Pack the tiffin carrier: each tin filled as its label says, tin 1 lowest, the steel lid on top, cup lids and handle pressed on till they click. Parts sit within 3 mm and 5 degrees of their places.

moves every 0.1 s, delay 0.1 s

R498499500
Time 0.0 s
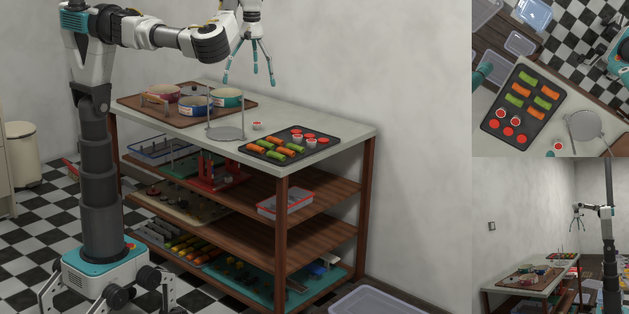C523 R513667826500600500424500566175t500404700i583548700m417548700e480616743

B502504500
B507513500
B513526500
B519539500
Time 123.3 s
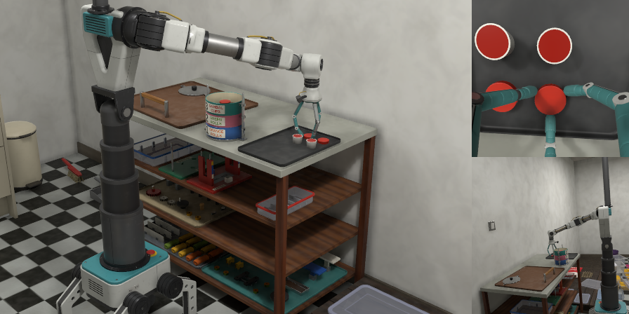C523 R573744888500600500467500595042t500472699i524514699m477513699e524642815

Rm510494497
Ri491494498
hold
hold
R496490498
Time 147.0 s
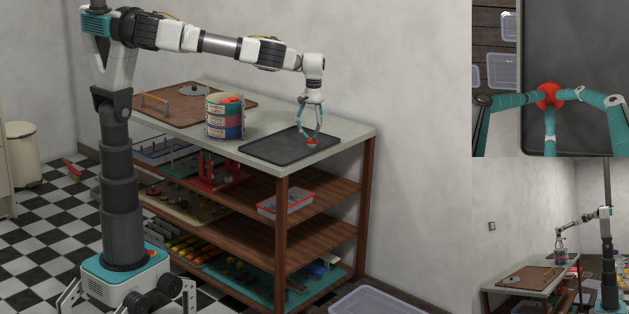C523 R573737862501600500468500595010t500486697i510506697m493504697e527636788

Rt500525491i471483486m527484486
R496513502500499501500t500517494i479489490m520490490
R496511502t500513496i484492493m516493493
R496505502t500506499i491496497m508497497
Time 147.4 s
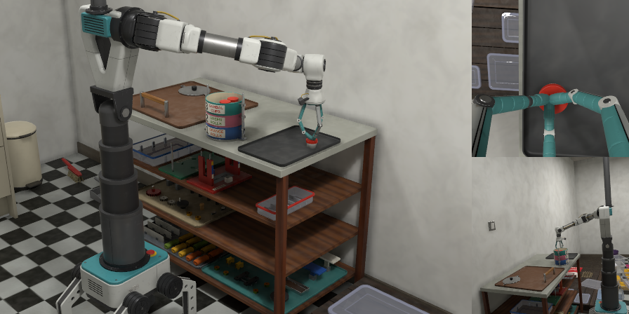C523 R573738862501600500468501595000t500493695i504501695m497500695e527636788

R496500502t500496503i504504502m495505502
R497494502t500489505i512508505m487509505
R497491501t500488504i512508504m488509504e501493498
R498492497t500481503i515509503m485510503e501493497
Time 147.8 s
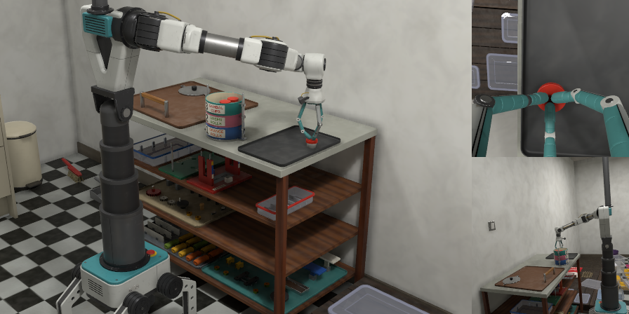C523 R573736862500600500467500594018t500484699i513507699m487507699e527636787

R499494494t500481501i515509501m485509501e500496495
R500496492t500484500i515509500m485509500
R501498490t500490500i512507500m488507500
R501498490i506504500
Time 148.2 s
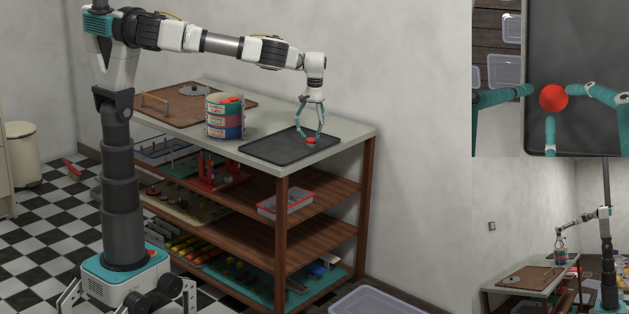C523 R574735860500600500467500594059t500463700i531518699m470518699e527634785

R501500491m497501500
R500505495
R499510498t500504500i497498500m503498500
R499509500t500505500i496497500m508496500
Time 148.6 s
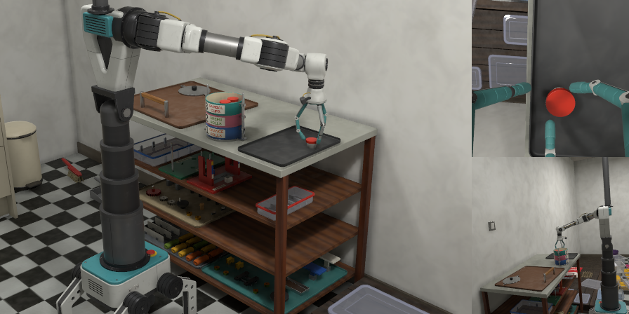C523 R574737858500600500467500594063t500462700i532519700m467519699e527635784

R499505501t500505500i496497500m504498500
R498501501t500506500i496498500m504498500
R497500501t500505500i495498500m503498500
R497500501t500502499i497499499m503498499
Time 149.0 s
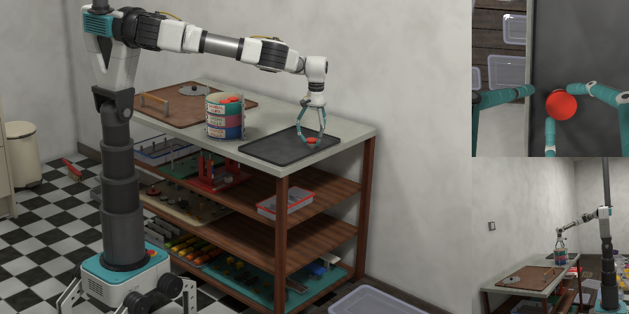C523 R574739858500600500467500594050t500470700i528516700m472516700e527635785

R498500501t500501499i497498499m504498499
Ri497499499
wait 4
R499500500
hold
hold
hold
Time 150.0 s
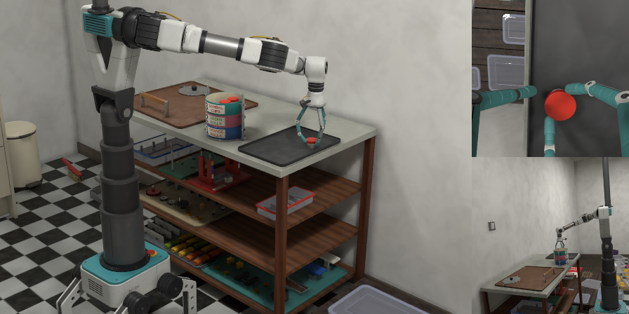C523 R574739859500600500467500594048t500471699i528515699m473514699e527636785

R498490500500501500500
R497478500500502500500
R491459502500506500500
R482445505500509499500
R470437509500513499500e500476483
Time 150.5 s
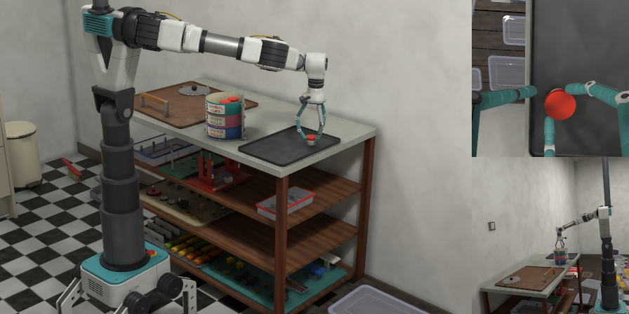C523 R573731859500600500471500596048t500471699i528515699m473514699e527632782

R459438512500515500500
R450442514500518501500
R443448517500519501500
R439453518500520501500
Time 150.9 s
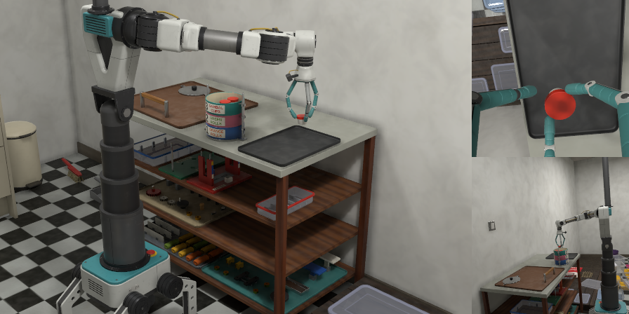C523 R559711863501600500489500599048t500471699i528515699m473514699e527625777

R435458519500521501500
R433462520500522501500
R431466520499522501500e503489513
R430469521499522501500
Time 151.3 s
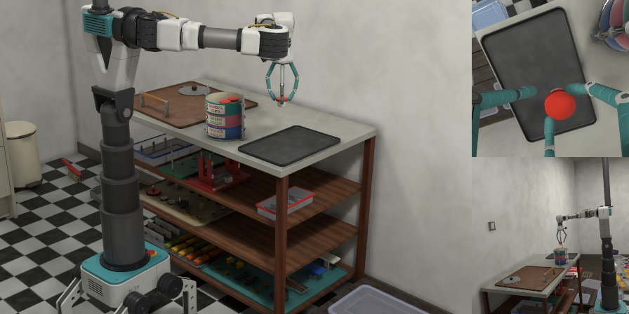C523 R538697869501600501514499599048t500471699i528515699m473514699e527622779

R429472521500522500500
R428475521500522500500
R427479521500521501500
R426482522500520501500
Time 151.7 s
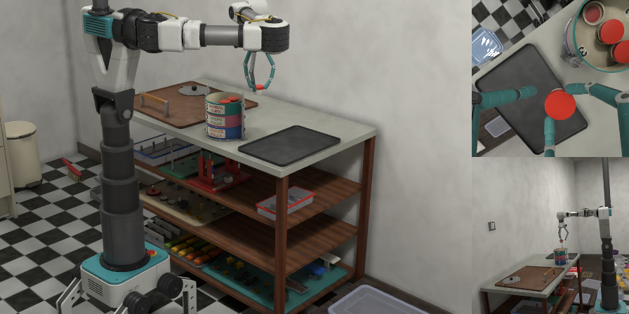C523 R514688876501600500539499592048t500471699i528515699m473514699e528619788

R426487522500518501500e501493541
R428494521500516501500e499493544
R434500519500514501500
R450509514500511501500
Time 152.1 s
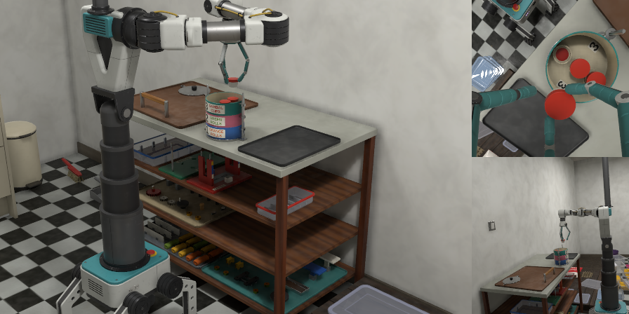C523 R489684884501600500557500582048t500471699i528515699m473514699e528616804

R468513509500507501500
R484511503500504500500
hold
hold
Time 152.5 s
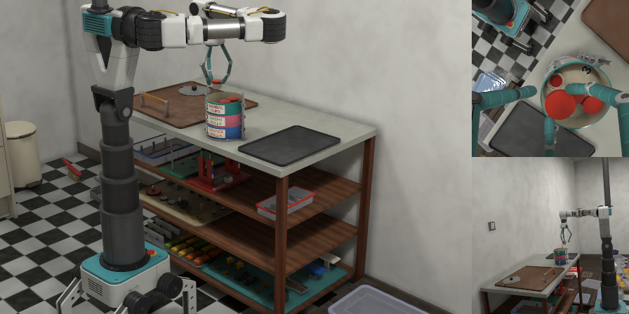C523 R478688887501600499564500577048t500471699i528515699m473514699e527618810

hold
hold
R499508500
R499519500
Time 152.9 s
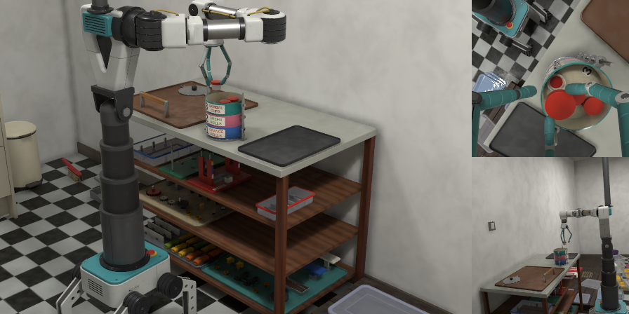C523 R478688887501600500564500577048t500471699i528515699m473514699e527618810

R499537500500500501500
R499547500
R499548499
R498540500501500500500
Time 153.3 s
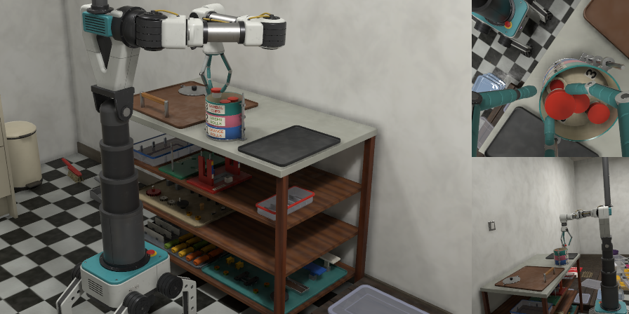C523 R478701887499600499564501577048t500471699i528515699m473514699e527627810

R498530500
R498522500
R498513499t500498500i498500500m502500500
Rt500495500i501502500m498502500
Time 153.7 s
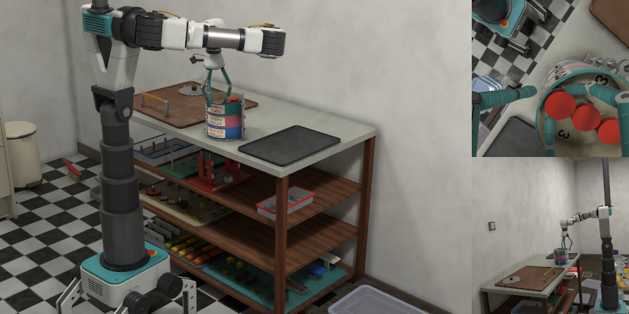C523 R479711887499600500564500577048t500471699i528515699m473514699e527632809

Rt500494500i503503500m496503500
Ri503503500m496503500
R498499500
Rm499501500
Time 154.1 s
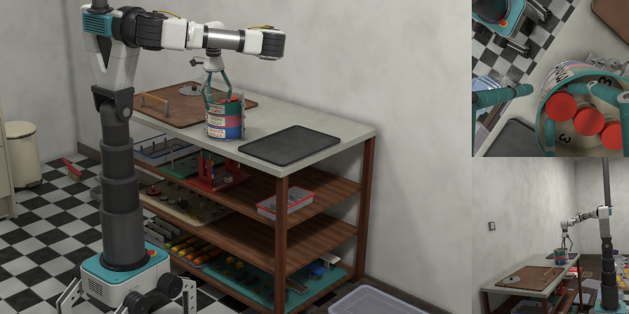C523 R478713886499600500564500577058t500465699i531518699m469517699e527632809

hold
hold
R499489500e502491497
R501478501t500502500i498499500m502499500
R512464507500499499500t500504500i496498500m504498500
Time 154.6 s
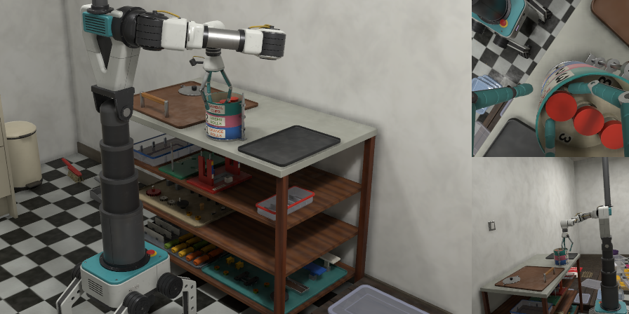C523 R478710886500600500564500577058t500465699i531518699m469518699e527630809

R525458515500497500500
R542463525500496500500t500504500i496498500m504498500
R554475533500496500500t500504500i496498500m504498500
R562490537500496500500m504498500
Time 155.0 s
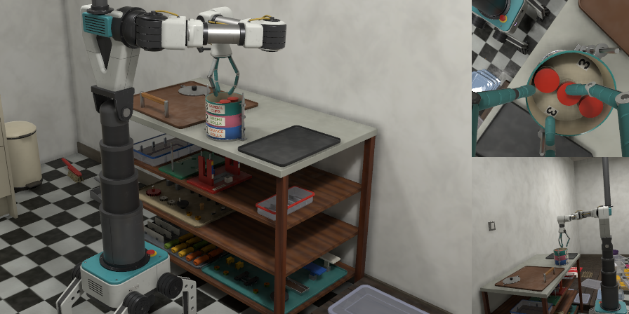C523 R490698894499600501561500579047t500471699i526515699m474515699e527624810

R565501538500495499500i496498499m504498499e498496514
R565509538500495499500i499499500m501500500
R565515538500494499500t500502500i497498500m503498500
R563522537500494499500
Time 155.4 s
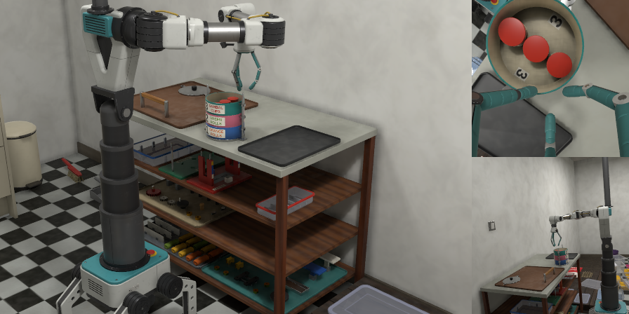C523 R513700907499600500556501583041t500473699i523513699m477514699e526623816

R561528536501494499500t500500501i499500500m501499500
R559534534501495499500i502501501m498501501
R555540532501496499500e485518539
R548546528501496498500
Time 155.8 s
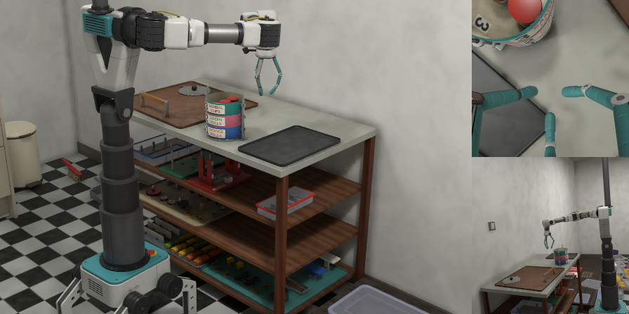C523 R534711919498600500551501586041t500473700i523513700m477513700e522629829

R538549524501496498500
R524543515
R513534508
R504520503
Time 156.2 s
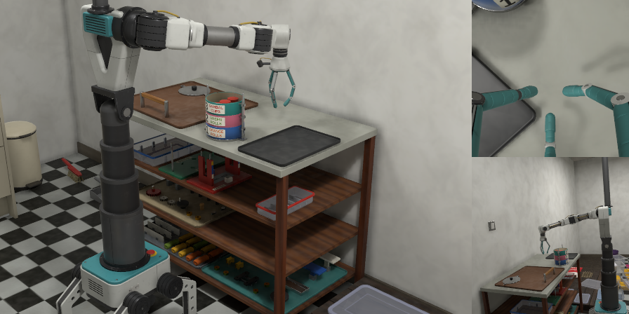C523 R545726926499600500548501588042t500472700i523513700m477513700e516636839

hold
R498501500500499499500
hold
hold
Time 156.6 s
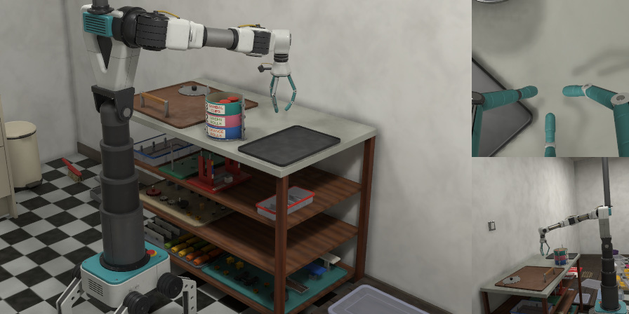C523 R545729926500600500547500588042t500472700i523513700m477513700e516637840

hold
B501503500
B502510500
R498499500 B503518500
